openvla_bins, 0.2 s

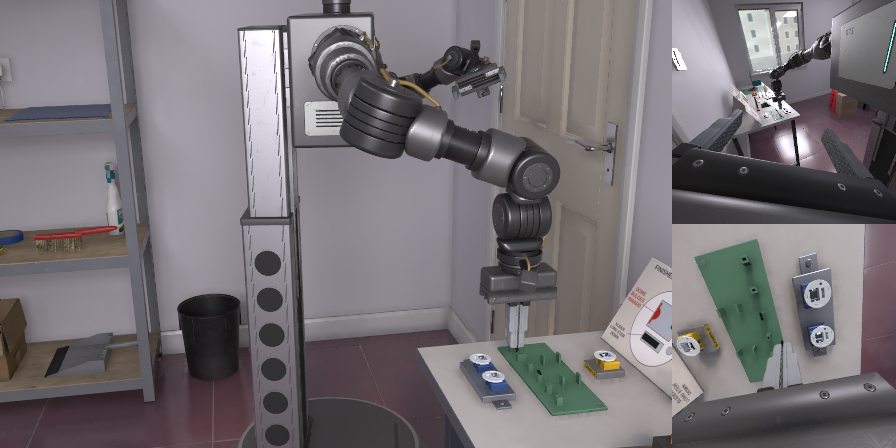R 291 186 1196, 2 96 28, -99 7 -14, 1. L 361 -349 1867, -18 35 -92, -90 31 30, 110. Base. Camera 588, -3 -96 -29

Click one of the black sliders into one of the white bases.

99 129 129 128 128 128 0 128 128 128 128 128 128 255 128 128 128
